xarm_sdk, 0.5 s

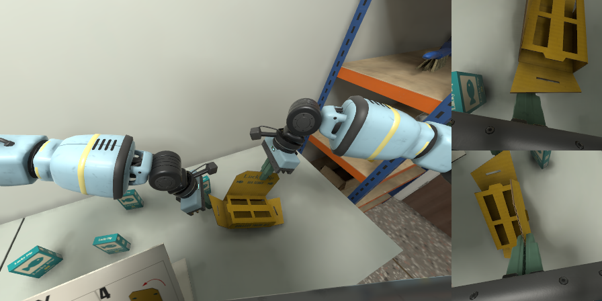R 469 -147 162, -3 30 -95, 100 9 -1, 1. L 432 23 77, 4 -42 -91, -100 -9 0, 0. Base. Camera 174 -7 561, 72 -6 -69, -8 -100 0
right.set_servo_cartesian([469.5, -147.0, 162.1, -179.6, -17.5, 94.8])
right.set_gripper_position(9)
left.set_servo_cartesian([432.1, 23.3, 77.3, -179.9, -24.7, -84.9])
left.set_gripper_position(0)
base.move(0.0, 0.0, 0.0)

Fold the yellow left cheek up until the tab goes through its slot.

right.set_servo_cartesian([466.4, -103.8, 150.0, -179.6, -2.0, 94.7])
right.set_gripper_position(0)
left.set_servo_cartesian([430.9, 33.3, 39.3, -179.8, -24.7, -85.0])
base.move(0.3, 0.0, 0.0)
